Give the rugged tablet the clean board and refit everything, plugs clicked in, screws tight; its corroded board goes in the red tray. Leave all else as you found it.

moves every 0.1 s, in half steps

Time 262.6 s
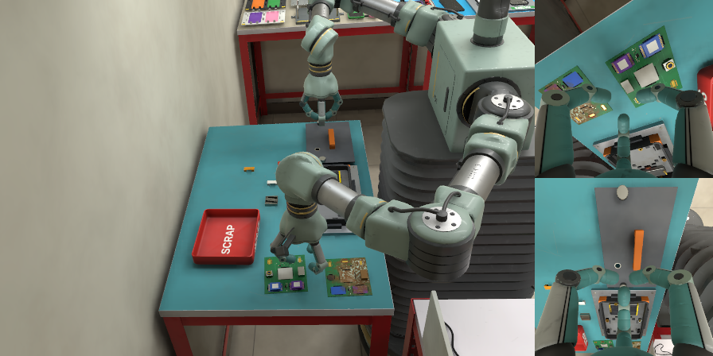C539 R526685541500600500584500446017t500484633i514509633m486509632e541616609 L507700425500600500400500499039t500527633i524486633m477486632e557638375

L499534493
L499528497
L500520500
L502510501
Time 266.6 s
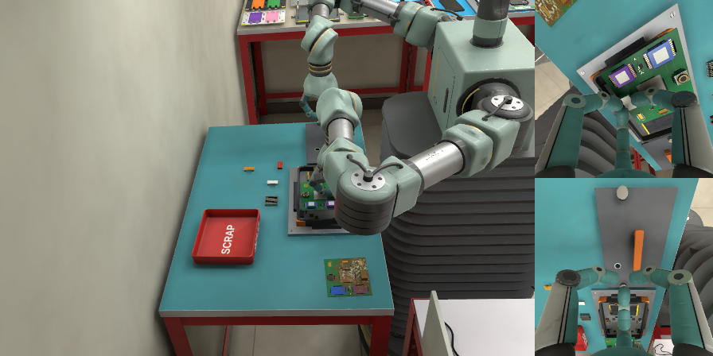C539 R526685541500600500584500446017t500484633i514509633m486509632e541616609 L529693468500600499400500505010t500519632i507494631m492494631e533636398

L526544542502502501500
L512530515
L505512503
hold
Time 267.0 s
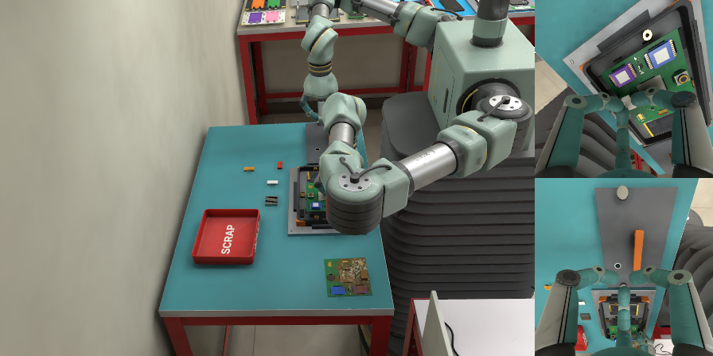C539 R526685541500600500584500446017t500484633i514509633m486509632e541616609 L532699473500600500400500506009t500519632i505494630m493494631e530640403

Lt500489493i493508493m507509494
hold
hold
hold
L501504498499500493500m506510494
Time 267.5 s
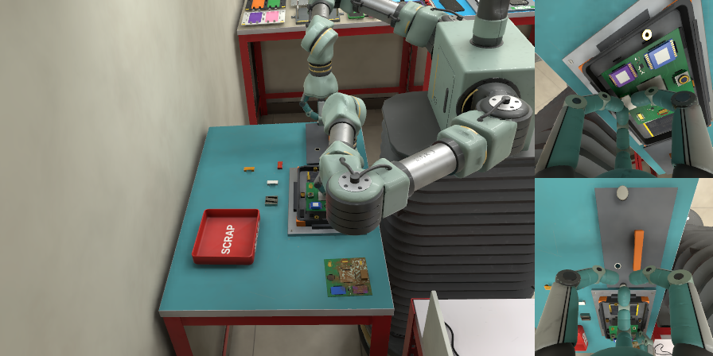C539 R526685541500600500584500446017t500484633i514509633m486509632e541616609 L532699473500600500400500506009t500519632i505494631m493494631e530640403

L500510496499500488500
L500516496499500488500
L501518498
L503516499
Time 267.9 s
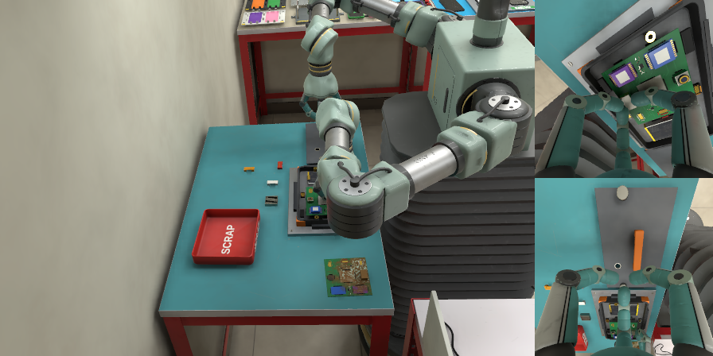C539 R526685541500600500584500446017t500484633i514509633m486509632e541616609 L532701473505600500400505506009t500519632i505494631m493494632e530642403

L502512501
L502510501
L502508501t500488492m505511493
L502506501
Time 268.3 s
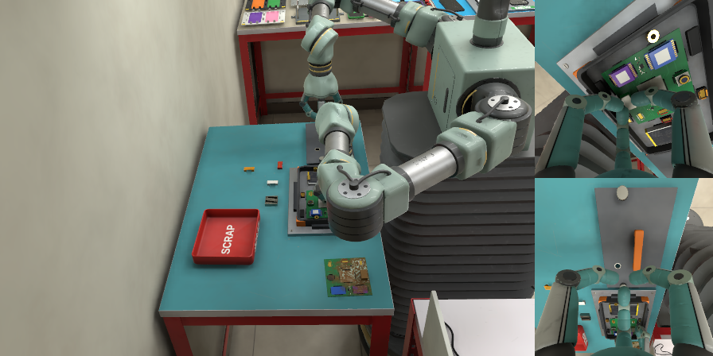C539 R526685541500600500584500446017t500484633i514509633m486509632e541616609 L532704473506600500400506506009t500519632i505494631m493494632e530644403

L503504499
hold
L501502498
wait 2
L501500498t500494496i497504496m503505497
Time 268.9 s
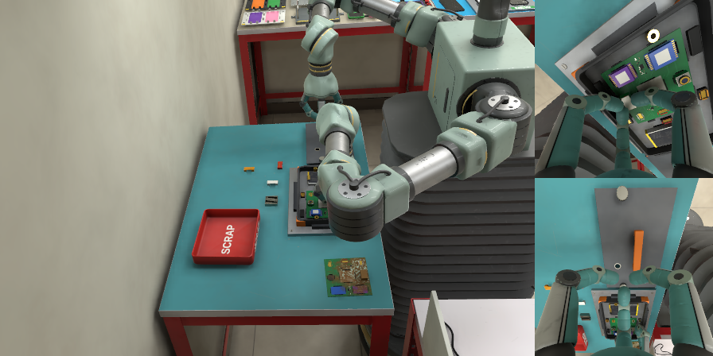C539 R526685541500600500584500446017t500484633i514509633m486509632e541616609 L532704473505600500400505507009t500519631i505494631m493494632e530644403

L501498498499500497500t500501500i500501500m501500500
L501496498500500496500t500502500i501499500m499499500
L501494498500500496500t500503500i503499500m497499500
L500494500500500496500i502499500
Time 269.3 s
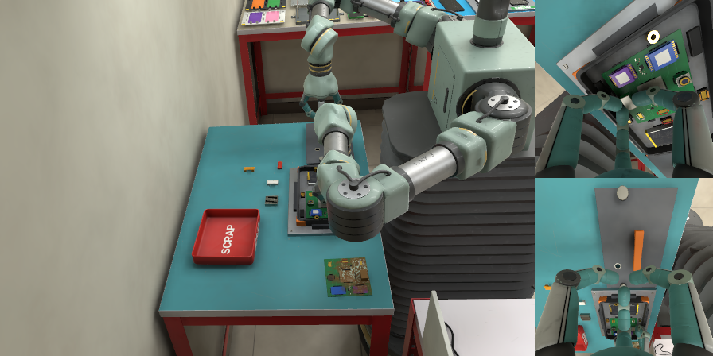C539 R526685541500600500584500446017t500484633i514509633m486509632e541616609 L532704472507600500400507507013t500521631i507492631m491492632e530644403

L500492500500500496500
L502494501500500496500t500499500
L502494501t500497500
Lt500496500
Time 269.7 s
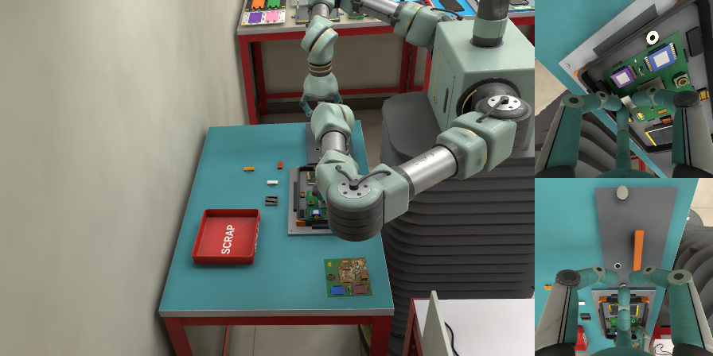C539 R526685541500600500584500446017t500484633i514509633m486509632e541616609 L532703472510600500401510507013t500520631i508492631m490492632e530644403

Li501500500m499499500
hold
hold
L502486501t500507501i511495501m491495501
L502472496t500510501i514494501m488494501
